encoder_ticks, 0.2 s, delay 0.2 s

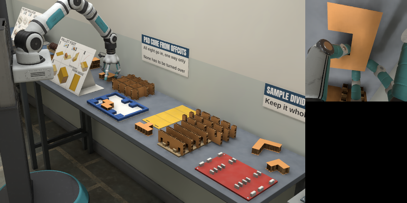R joints -34 54 85 0 40 49, 559 343 38, 0 0 -100, 97 -25 0, 40, tips 0 -28 147, 110 -36 132, 16 22 147, -17 23 147, -109 -35 133. Torso joints 752. Base. Camera 91 -2161 976, 26 87 -41, 96 -29 0
1657,2666,3016,2047,2508,2607,40,0,-28,147,110,-36,132,16,22,147,-17,23,147,-109,-35,133,752,0,0,2048

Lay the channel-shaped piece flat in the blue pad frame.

1676,2582,3068,2047,2539,2629,36,0,-26,146,110,-36,131,15,21,146,-16,22,146,-109,-35,132,752,0,0,2048
